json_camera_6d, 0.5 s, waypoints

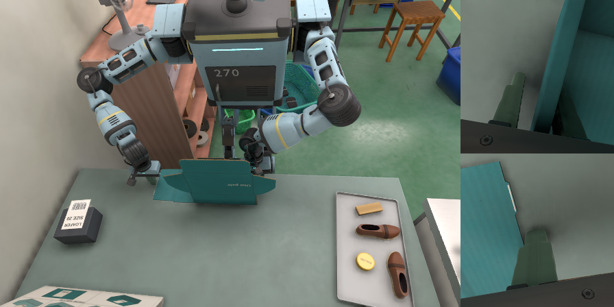R -321 118 1121, 9 60 79, -99 0 11, 0. L 111 127 1050, 18 83 53, -98 8 20, 27. Base. Camera 1280, -9 -61 -79
{"right": {"position": [-0.321, 0.118, 1.121], "rotation": [-0.064, 0.800, -0.597, -0.994, 0.002, 0.109], "gripper": 0.000}, "left": {"position": [0.111, 0.127, 1.050], "rotation": [-0.126, 0.555, -0.823, -0.975, 0.083, 0.205], "gripper": 0.027}, "base": [0.000, 0.000, 0.000]}

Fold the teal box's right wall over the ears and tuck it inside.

{"right": {"position": [-0.310, 0.120, 1.119], "rotation": [-0.062, 0.800, -0.597, -0.994, 0.006, 0.112], "gripper": 0.000}, "left": {"position": [0.117, 0.134, 1.058], "rotation": [-0.131, 0.535, -0.835, -0.973, 0.095, 0.213], "gripper": 0.027}, "base": [0.000, 0.000, 0.000]}
